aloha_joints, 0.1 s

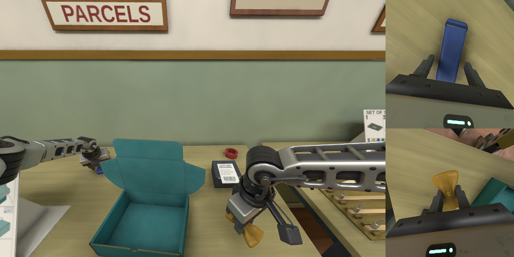R joints 103 19 -109 112 -84 72 39, 352 -28 139, 0 0 -100, -78 63 0, 30. L joints 77 70 -111 49 -85 40 -147, 448 687 24, 28 31 -91, 74 -67 0, 73. Torso joints 403. Base. Camera 126 33 526, 83 32 -46, 36 -93 0
[1.342, 1.226, -1.943, 0.861, -1.477, 0.692, -2.574, 0.66, 1.799, 0.333, -1.906, 1.958, -1.463, 1.253, 0.679, 0.27, 0.403, 0.000, 0.000, 0.000]

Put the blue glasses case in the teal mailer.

[1.307, 1.199, -1.936, 0.816, -1.440, 0.674, -2.603, 0.32, 1.809, 0.276, -1.890, 2.007, -1.463, 1.249, 0.680, 0.26, 0.403, 0.000, 0.000, 0.000]
